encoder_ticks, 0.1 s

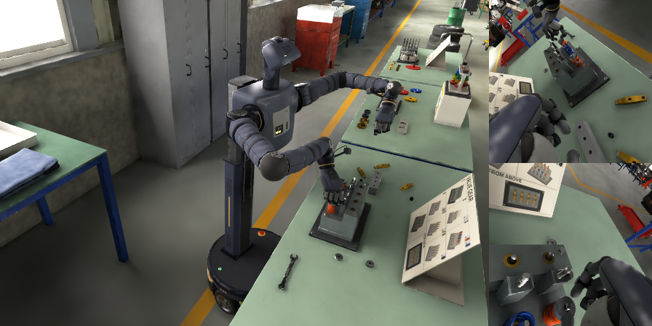R joints 91 33 -100 124 55 -102 122, 468 -123 992, 0 0 -100, 85 -53 0, 11, tips 18 28 106, 17 66 108, 6 43 74, -10 40 66, -21 39 60. L joints 112 85 -104 103 126 -79 -61, 420 370 1088, 0 0 -100, -21 98 0, 11, tips 18 -29 106, 17 -66 108, 7 -44 74, -9 -41 66, -21 -39 59. Torso joints 728. Base. Camera 883 -1178 1823, -54 66 -53, 76 65 3
3087,2423,916,3459,2674,883,3435,11,18,28,106,17,66,108,6,43,74,-10,40,66,-21,39,60,3322,3016,868,3222,3480,1150,1355,11,18,-29,106,17,-66,108,7,-44,74,-9,-41,66,-21,-39,59,728,0,0,2048

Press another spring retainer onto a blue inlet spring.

3104,2427,934,3464,2696,873,3421,24,17,19,107,16,75,108,6,43,75,-10,40,66,-21,39,60,3322,3017,868,3223,3480,1150,1355,11,18,-29,106,17,-66,108,7,-44,74,-10,-40,65,-21,-39,59,728,0,0,2048
